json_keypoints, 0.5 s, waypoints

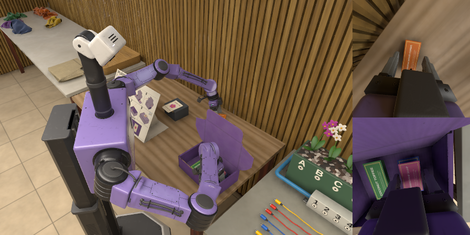R 496 -7 39, 27 15 -95, 49 -87 0, 64. L 635 454 27, 28 -13 -95, -43 -90 0, 64. Base. Camera 217 -773 1043, 9 77 -63, 99 -15 -3
{"right": {"points": [463.6, -25.7, 152.8, 475.5, 29.3, 38.9, 516.3, -43.5, 38.5]}, "left": {"points": [602.0, 469.7, 141.6, 617.0, 415.9, 27.4, 653.0, 491.5, 27.3]}, "base": [0.0, 0.0, 0.000]}

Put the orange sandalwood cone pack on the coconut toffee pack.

{"right": {"points": [462.6, -25.7, 153.1, 474.4, 29.7, 39.4, 515.9, -42.8, 39.0]}, "left": {"points": [601.5, 469.5, 131.5, 623.7, 429.9, 17.3, 646.4, 477.5, 17.4]}, "base": [0.2, 0.0, -0.001]}
